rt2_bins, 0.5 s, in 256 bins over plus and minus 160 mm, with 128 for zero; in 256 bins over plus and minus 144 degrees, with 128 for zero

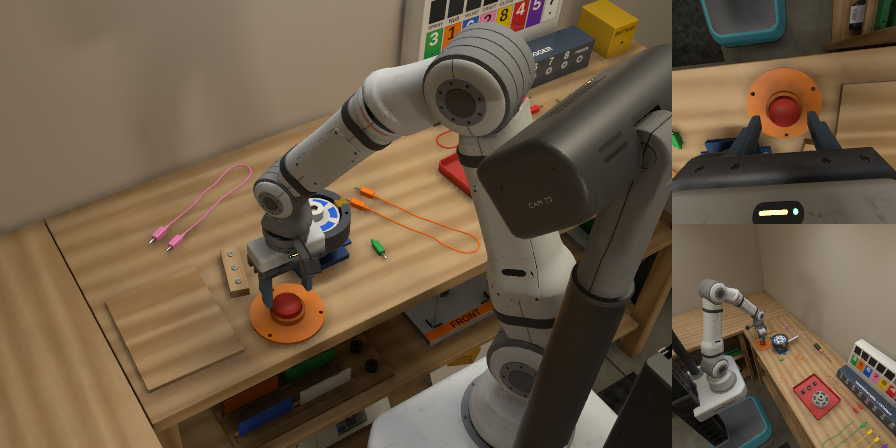R 412 183 915, 1 0 -100, 2 100 0, 60. Base. Camera -334 593 1920, 59 -39 -71, -53 -84 2

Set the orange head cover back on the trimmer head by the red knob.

0 128 128 108 128 128 128 116 128 128 128
